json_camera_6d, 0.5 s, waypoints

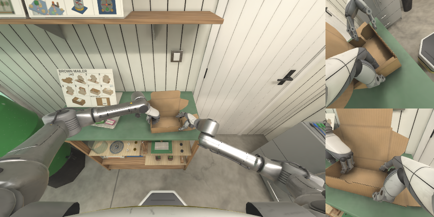R 111 106 760, -54 50 67, -2 -81 59, 80, tips 13 16 134, 25 111 135, 12 115 135, -12 115 131. L -77 104 801, -22 66 72, -97 -11 -20, 3, tips 17 -38 134, 19 -58 133, 5 -58 134, -11 -57 131. Base. Head 0 48. Camera 694, 0 -67 -74
{"right": {"position": [0.111, 0.106, 0.760], "rotation": [-0.839, -0.312, -0.446, -0.015, -0.806, 0.592], "gripper": 0.080, "thumb": [0.013, 0.016, 0.134], "index": [0.025, 0.111, 0.135], "middle": [0.012, 0.115, 0.135], "ring": [-0.012, 0.115, 0.131]}, "left": {"position": [-0.077, 0.104, 0.801], "rotation": [0.051, 0.748, -0.662, -0.974, -0.109, -0.197], "gripper": 0.003, "thumb": [0.017, -0.038, 0.134], "index": [0.019, -0.058, 0.133], "middle": [0.005, -0.058, 0.134], "ring": [-0.011, -0.057, 0.131]}, "base": [0.000, 0.000, 0.000], "head": [0.000, 0.837]}

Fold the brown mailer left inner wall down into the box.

{"right": {"position": [0.111, 0.109, 0.761], "rotation": [-0.838, -0.321, -0.441, -0.015, -0.794, 0.607], "gripper": 0.080, "thumb": [0.013, 0.016, 0.134], "index": [0.025, 0.113, 0.135], "middle": [0.010, 0.114, 0.136], "ring": [-0.010, 0.113, 0.131]}, "left": {"position": [-0.080, 0.114, 0.808], "rotation": [0.056, 0.742, -0.668, -0.972, -0.112, -0.207], "gripper": 0.000, "thumb": [0.021, -0.078, 0.114], "index": [0.022, -0.042, 0.127], "middle": [0.005, -0.049, 0.129], "ring": [-0.011, -0.052, 0.129]}, "base": [0.000, 0.000, 0.000], "head": [0.000, 0.836]}
